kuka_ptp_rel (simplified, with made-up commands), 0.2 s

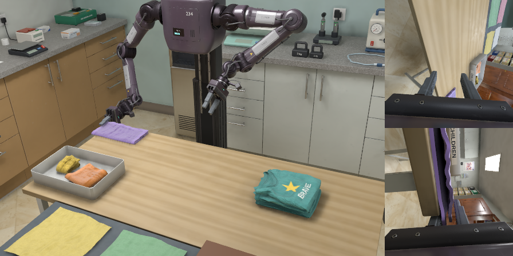R joints -1 44 -63 72 61 8 149, 474 -320 8, 100 3 -6, 6 0 100, 22. L joints -17 95 -47 143 28 -36 -28, 360 228 159, 72 -19 -67, 64 -18 74, 50. Torso joints 822. Base. Camera 1886 1013 985, -76 -44 -47, -47 88 -5

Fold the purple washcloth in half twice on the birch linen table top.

R: PTP_REL {A1 -0.02, A2 0.17, A3 0.01, A4 0.32, A5 -0.17, A6 -0.23, A7 -0.05}
R: GRIP(16.7)
